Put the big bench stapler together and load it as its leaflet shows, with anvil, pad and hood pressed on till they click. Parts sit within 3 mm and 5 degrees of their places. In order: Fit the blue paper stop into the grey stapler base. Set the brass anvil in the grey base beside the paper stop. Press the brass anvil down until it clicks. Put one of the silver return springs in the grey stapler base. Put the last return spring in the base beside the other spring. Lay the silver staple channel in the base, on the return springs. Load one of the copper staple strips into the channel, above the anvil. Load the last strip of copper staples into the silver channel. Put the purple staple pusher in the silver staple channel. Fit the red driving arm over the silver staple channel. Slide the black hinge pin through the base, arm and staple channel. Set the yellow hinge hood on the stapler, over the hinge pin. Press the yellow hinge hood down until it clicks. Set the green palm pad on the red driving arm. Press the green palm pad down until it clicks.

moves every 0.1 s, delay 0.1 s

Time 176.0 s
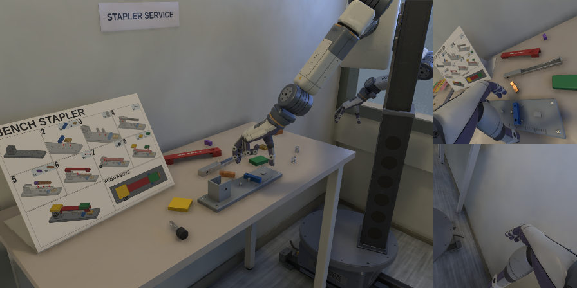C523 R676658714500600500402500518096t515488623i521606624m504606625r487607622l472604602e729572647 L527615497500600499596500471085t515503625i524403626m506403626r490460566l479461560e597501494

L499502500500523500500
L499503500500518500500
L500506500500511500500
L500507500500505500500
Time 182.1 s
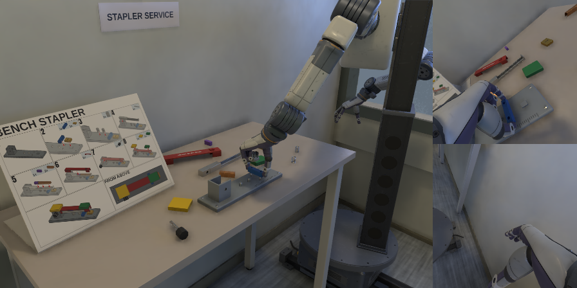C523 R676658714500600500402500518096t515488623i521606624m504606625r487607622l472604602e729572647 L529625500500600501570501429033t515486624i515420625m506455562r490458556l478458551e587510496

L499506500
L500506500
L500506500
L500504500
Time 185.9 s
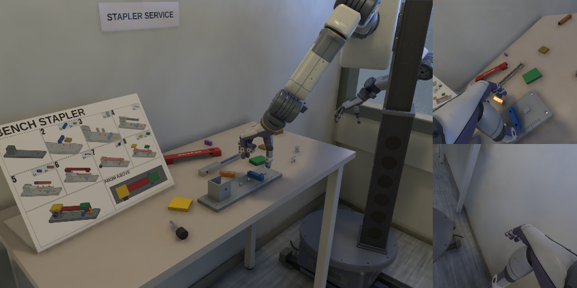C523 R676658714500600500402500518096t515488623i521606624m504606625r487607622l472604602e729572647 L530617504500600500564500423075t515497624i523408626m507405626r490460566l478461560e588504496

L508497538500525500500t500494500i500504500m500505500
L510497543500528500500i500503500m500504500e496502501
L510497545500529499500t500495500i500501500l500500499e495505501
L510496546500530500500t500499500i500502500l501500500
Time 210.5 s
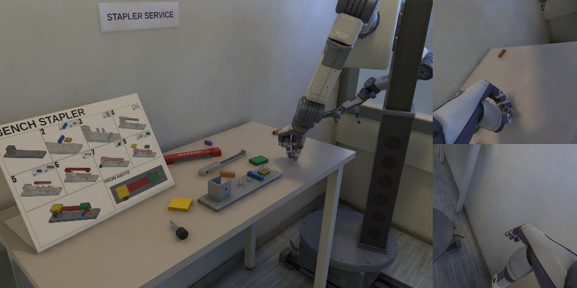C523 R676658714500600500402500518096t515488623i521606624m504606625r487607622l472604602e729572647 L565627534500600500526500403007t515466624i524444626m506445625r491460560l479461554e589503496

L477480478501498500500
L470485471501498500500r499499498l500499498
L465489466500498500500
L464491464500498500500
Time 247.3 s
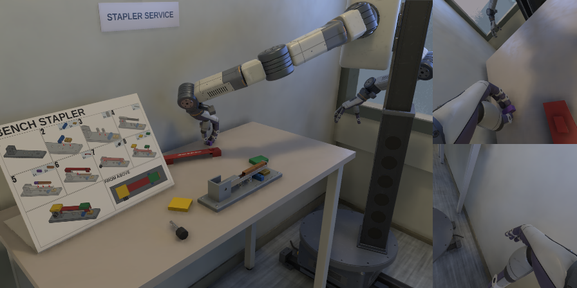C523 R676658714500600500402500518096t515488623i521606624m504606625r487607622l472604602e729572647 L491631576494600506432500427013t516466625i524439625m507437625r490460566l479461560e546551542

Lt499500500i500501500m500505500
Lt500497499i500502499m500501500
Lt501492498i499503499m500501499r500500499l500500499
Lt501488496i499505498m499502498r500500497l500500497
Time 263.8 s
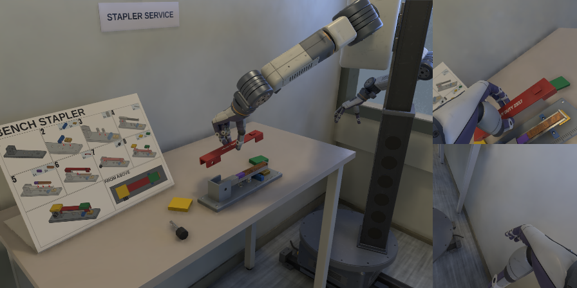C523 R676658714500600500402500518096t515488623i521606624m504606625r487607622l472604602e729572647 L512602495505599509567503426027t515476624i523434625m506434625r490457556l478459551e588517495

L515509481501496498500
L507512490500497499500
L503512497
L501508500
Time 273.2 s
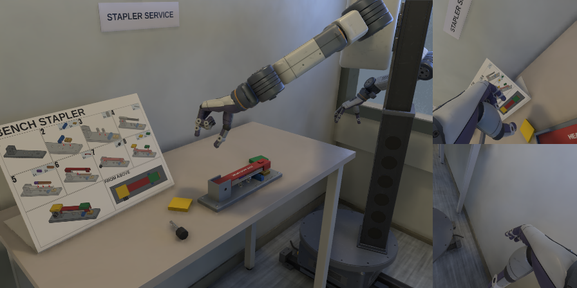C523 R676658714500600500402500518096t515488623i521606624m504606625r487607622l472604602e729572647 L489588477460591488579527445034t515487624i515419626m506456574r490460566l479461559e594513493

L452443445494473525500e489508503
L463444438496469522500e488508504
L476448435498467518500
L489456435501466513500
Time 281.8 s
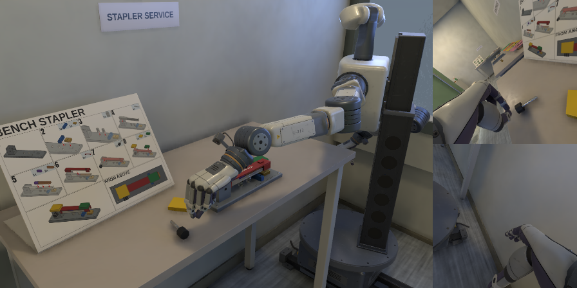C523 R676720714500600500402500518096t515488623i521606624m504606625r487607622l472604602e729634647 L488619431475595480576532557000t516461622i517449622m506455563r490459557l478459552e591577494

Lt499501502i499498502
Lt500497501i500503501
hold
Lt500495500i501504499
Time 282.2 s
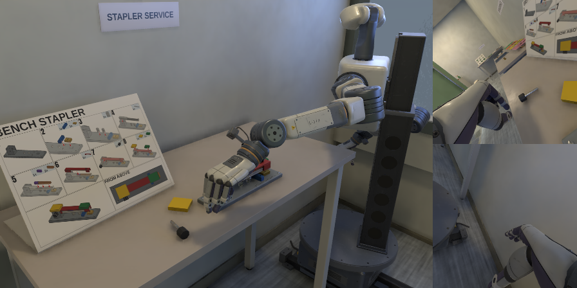C523 R676720714500600500402500518096t515488623i521606624m504606625r487607622l472604602e729634647 L495618433476595480574532559000t515463624i516445626m506457574r490460566l478461560e600571492

Lt500501500i500499500
L495500500t500514500i499483500
L488501499t500523500i498475500
L479501497501501499500
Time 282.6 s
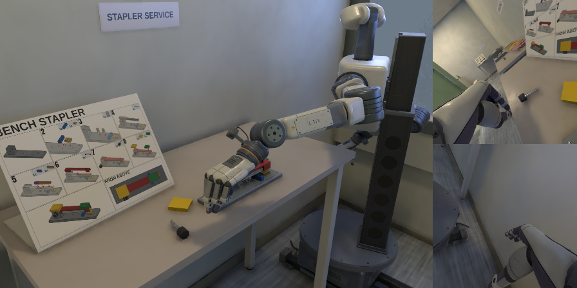C523 R676721714500600500402500518096t515488623i521606624m504606625r487607622l472604602e729634647 L495617433476595480574532559000t515464625i516443626m506457574r490460566l478461560e600572492

L470501496502501498500
L465506496502501498500
L466511496501501498500
L477515497501501498500
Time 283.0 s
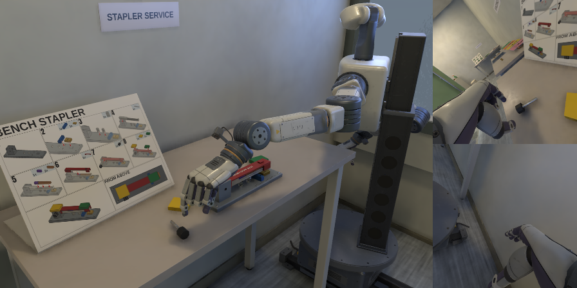C523 R676720714500600500402500518096t515488623i521606624m504606625r487607622l472604602e729634647 L484618432477596483576528559029t515483625i515422626m506457574r490460566l478461560e585580496

L489517499
L497512499
L500507499
hold
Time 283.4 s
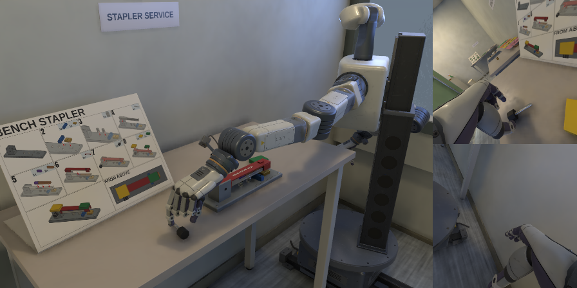C523 R676720714500600500402500518096t515488623i521606624m504606625r487607622l472604602e729634647 L478624432479596484577526558029t515484625i515422626m506457574r490460566l478461560e572586503

hold
hold
hold
L500505499500501500500t500493500i500506500
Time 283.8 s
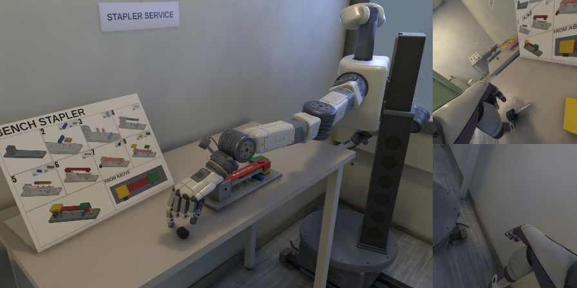C523 R676720714500600500402500518096t515488623i521606624m504606625r487607622l472604602e729634647 L478625431479596484577527558029t515484625i515422626m506457574r490460566l478461560e572586503

L500511499
L500513499500501500500t500494500i500507500
L500512499t500495500i500507500
L500509500t500496500i500507500
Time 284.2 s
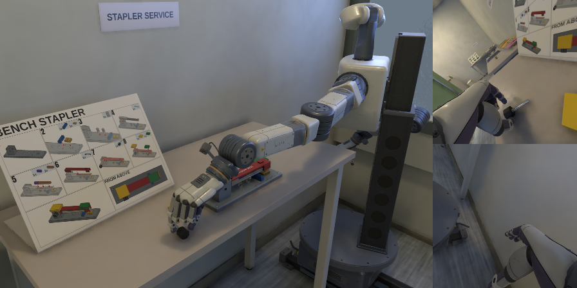C523 R676720714500600500402500518096t515488623i521606624m504606625r487607622l472604602e729634647 L478629431479596484578527557019t515477625i515429626m506457574r490460566l478461560e571587504

L500506500t500495500i500507500
L500503500t500495500i501507500
L499503500t500495500i500502500
Lt500497499i501506498
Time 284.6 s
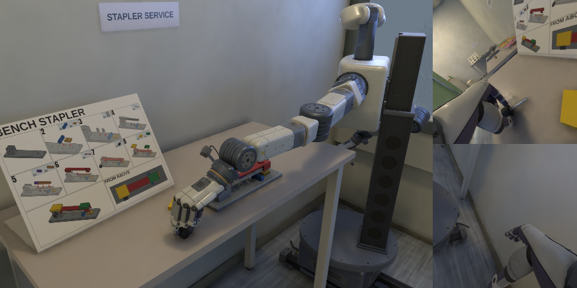C523 R676721714500600500402500518096t515488623i521606624m504606625r487607622l472604602e729634647 L478631431478596484578527557011t515472625i515435626m506457574r490460566l478461560e571588504

Lt500493498i501511497m500500498r500499498l501500498
Lt501488496i502515495m500500497r500500497
Lt501487496m500500497r500500497l501500497
Li502514496m500500497r500500497
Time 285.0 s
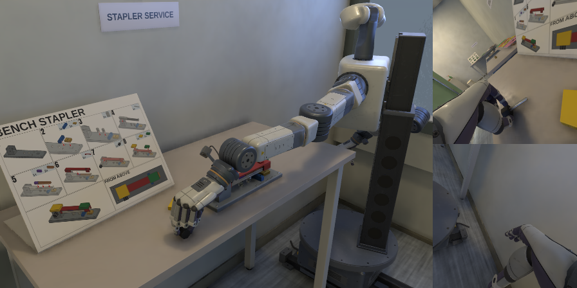C523 R676721714500600500402500518096t515488623i521606624m504606625r487607622l472604602e729634647 L478631431479596484578527557010t515472624i515437625m506456572r490460564l479461558e570588504

Lt501487497m500500497r500500497l501500497
Lm500500497r500500497
hold
Lm500500497r500499497l500500498
L499501500
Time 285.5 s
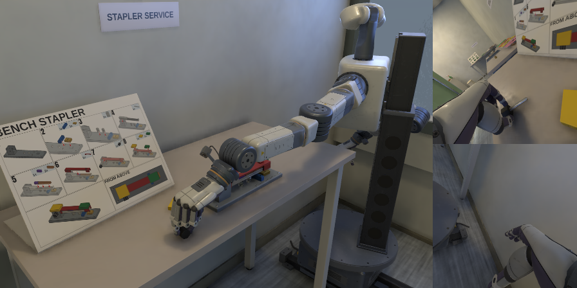C523 R676721714500600500402500518096t515488623i521606624m504606625r487607622l472604602e729634647 L478631431479596484578527557010t515472624i515437626m506456568r490460560l479460555e570588504

L499500500m500500497r500499497l500500498
L500497501
L501493501m500500497r500499498l500499498
L501492500t502485496m500499498
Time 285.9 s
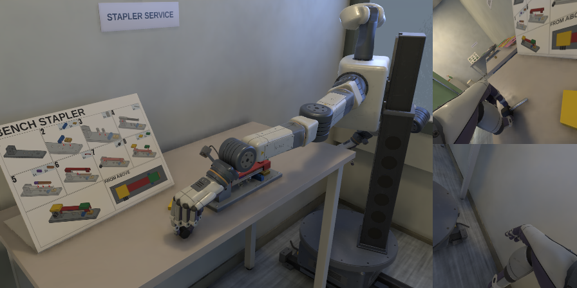C523 R676721714500600500402500518096t515488623i521606624m504606625r487607622l472604602e729634647 L478631431479596484578527557010t515472624i515438626m507456565r490459557l479460552e571588504

L501495500
Lm500499499r499498499l500499500
hold
hold
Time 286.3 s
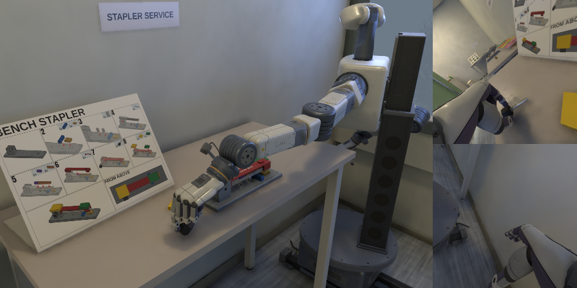C523 R676720714500600500402500518096t515488623i521606624m504606625r487607622l472604602e729634647 L478629431479596484578527557011t516472624i515438626m507455563r490458556l478459551e572587503

L500494501
L502488500501500500500
L508481500501499499500
L516478501501498499500
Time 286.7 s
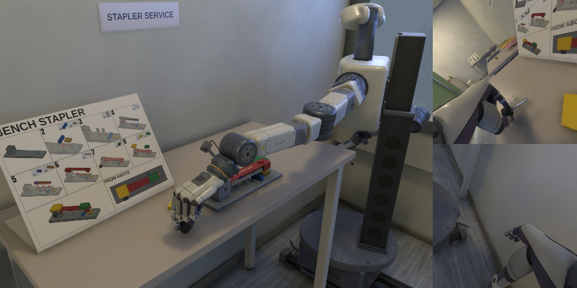C523 R676720714500600500402500518096t515488623i521606624m504606625r487607622l472604602e729634647 L478626431479596484578526557011t516472624i515438626m507455562r490457556l478459551e573587502

L528479501500497499500
L539483503501497499500e553468477
L547487508502497498500
L549491514503496498500
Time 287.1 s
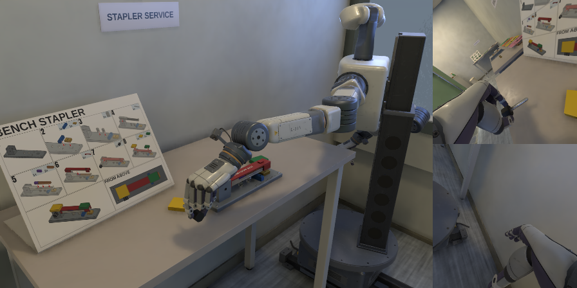C523 R676720714500600500402500518096t515488623i521606624m504606625r487607622l472604602e729634647 L489618432481597484576525560011t516472625i515438626m507455562r490457556l478459551e588577495

L544492524502496498500
L538492532502496498500
L531493539502497498500
L524497540502497498500
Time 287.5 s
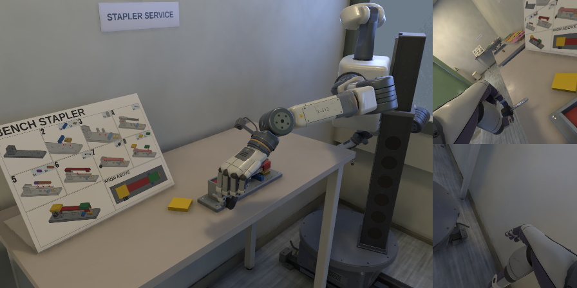C523 R676720714500600500402500518096t515488623i521606624m504606625r487607622l472604602e729634647 L507615441484598486573522565011t516472625i515438626m507455562r490457556l478459551e610563492

L517506534501497498500
L511514525501498498500
L506517513
L502515506501499499500
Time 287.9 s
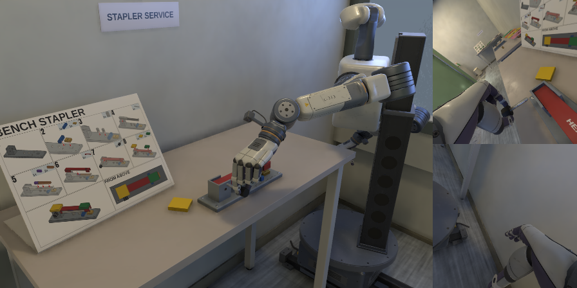C523 R676721714500600500402500518096t515488623i521606624m504606625r487607622l472604602e729634647 L515617454487598486571519568011t516472625i515438626m507455562r490457556l478459551e619556493

L500510501
L500506501
hold
L500500500
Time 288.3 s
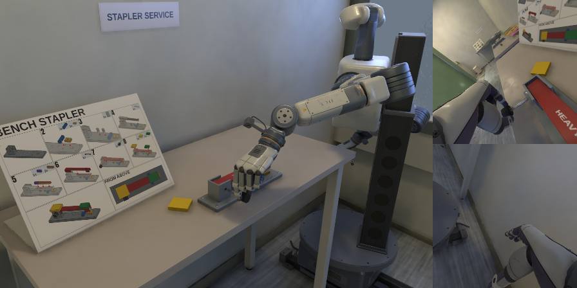C523 R676720714500600500402500518096t515488623i521606624m504606625r487607622l472604602e729634647 L516622456488598487570518569011t516472625i515438626m507455562r490457556l478459551e618557493

hold
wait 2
L499500501501500501500
L498501502502500502500
L497502502502499502500
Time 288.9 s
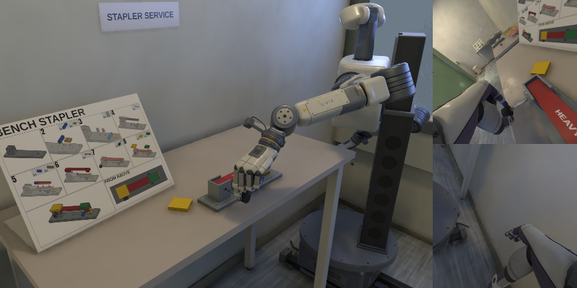C523 R676720714500600500402500518096t515488623i521606624m504606625r487607622l472604602e729634647 L516622456487598487570518569011t516472625i515438626m507455562r490457556l478459551e618557493

L496502503
L496500504
L496499505
L496500505
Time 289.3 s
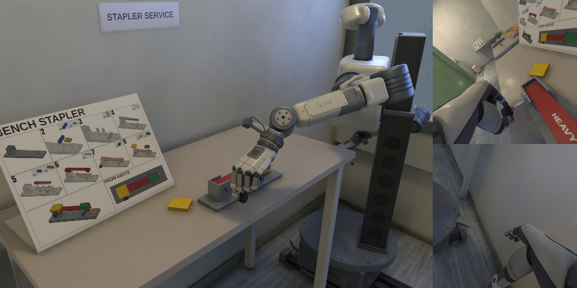C523 R676720714500600500402500518096t515488623i521606624m504606625r487607622l472604602e729634647 L514622457486598489569518570011t516472625i515438626m507455562r490457556l478459551e618558493

L495500504
L495500504
L496499504
L496499505
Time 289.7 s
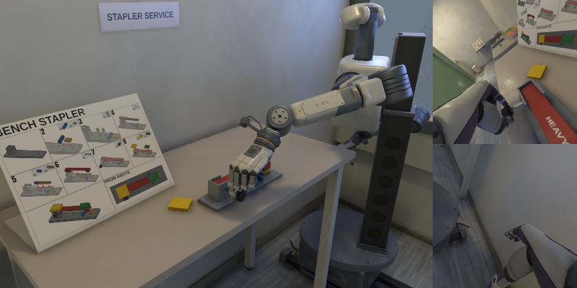C523 R676720714500600500402500518096t515488623i521606624m504606625r487607622l472604602e729634647 L512622459486598489569518570011t515472624i515438626m507455562r490457556l478459551e616558493

L496500504
L496500504
L496500504
L496500504
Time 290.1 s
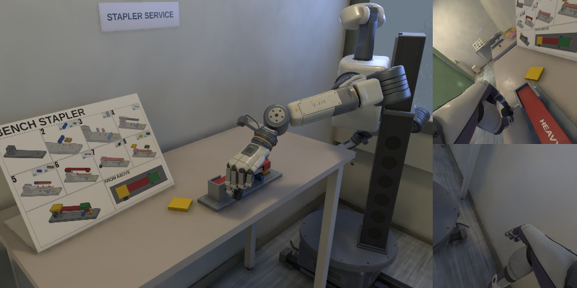C523 R676720714500600500402500518096t515488623i521606624m504606625r487607622l472604602e729634647 L511622461486598489569518570011t515472624i515438626m507455562r490457556l478459551e615558493

L496500504
L496500504
L496499504
L496499504
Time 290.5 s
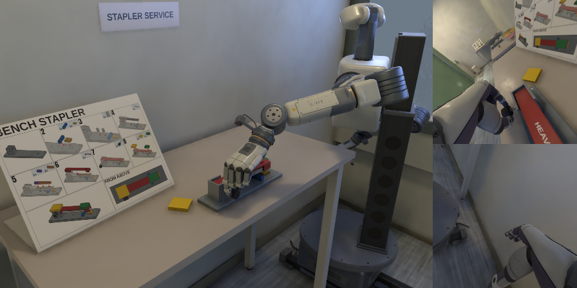C523 R676720714500600500402500518096t515488623i521606624m504606625r487607622l472604602e729634647 L509622462486598489569518570011t515472624i515438626m507455562r490457556l478459551e614559493

L496500504
L496500504
L495500504
L495500505
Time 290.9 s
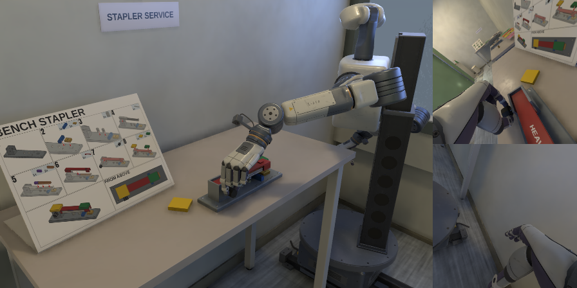C523 R676720714500600500402500518096t515488623i521606624m504606625r487607622l472604602e729634647 L508622464486598489569518570011t515472624i515438626m507455562r490457556l478459551e612559493

L495500505
L496500504
L498499502
L499499501
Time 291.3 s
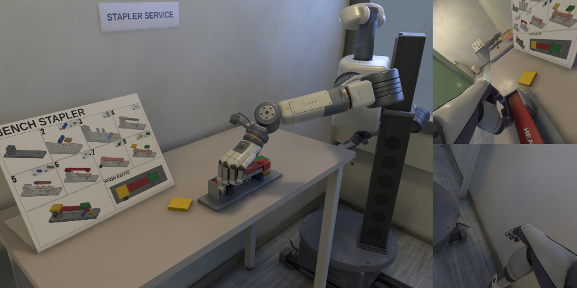C523 R676720714500600500402500518096t515488623i521606624m504606625r487607622l472604602e729634647 L506622466486598489569518570011t515472624i515438626m507455562r490457556l478459551e611560492

Lt503485496i502512496
hold
hold
Lt502491498i501507498
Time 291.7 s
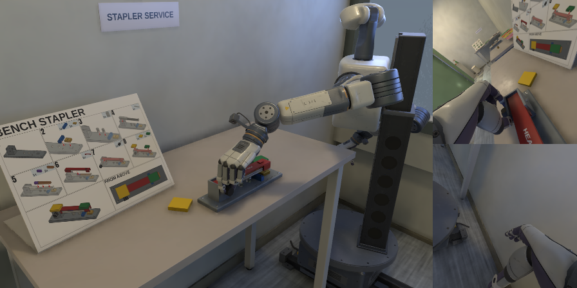C523 R676720714500600500402500518096t515488623i521606624m504606625r487607622l472604602e729634647 L506622466486598489569518570011t515472625i515438625m507455562r490457556l478459551e611560492

Lt500498500i500501500
L499498501t500502500i500498500
L499497500t500504500i500496500
L500495500t501507500i500491500m500500502r500501501l500501501
L501491499t501509500i500488500r500501502l500501504
